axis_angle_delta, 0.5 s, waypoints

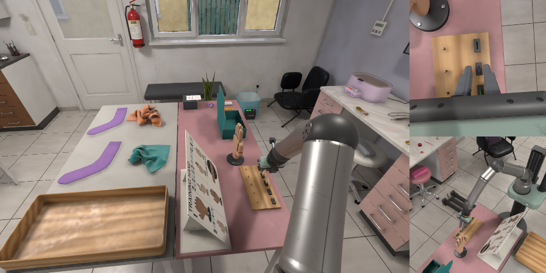R 649 -214 74, 43 0 -90, 0 -100 0, 18. Camera 18 142 793, 78 -7 -62, -9 -100 0

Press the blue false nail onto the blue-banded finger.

position: 0.5 0.0 -2.3; rotation: 0.42 0.90 0.09 0.1
